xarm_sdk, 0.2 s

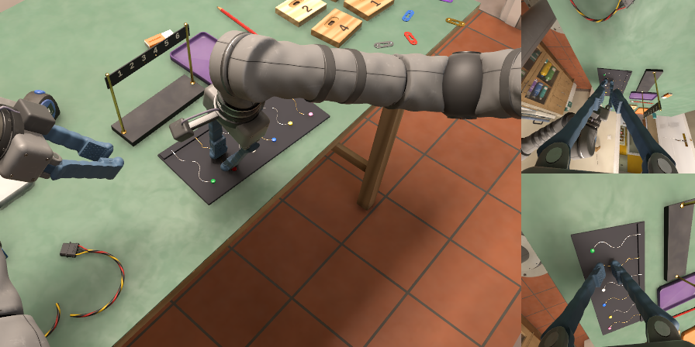R 586 -57 22, 24 -3 -97, 96 -12 24, 13. L 622 132 165, -16 -62 -77, 97 -24 0, 14. Camera 176 349 748, 38 -46 -80, -77 -64 1
right.set_servo_cartesian([585.6, -57.0, 22.0, 166.0, -0.1, 82.9])
right.set_gripper_position(87)
left.set_servo_cartesian([621.6, 132.2, 164.8, -180.0, 40.1, 76.0])
left.set_gripper_position(96)

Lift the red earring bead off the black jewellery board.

right.set_servo_cartesian([585.7, -57.0, 21.5, 166.0, -0.1, 82.9])
left.set_servo_cartesian([621.7, 132.2, 164.7, -180.0, 40.1, 76.0])
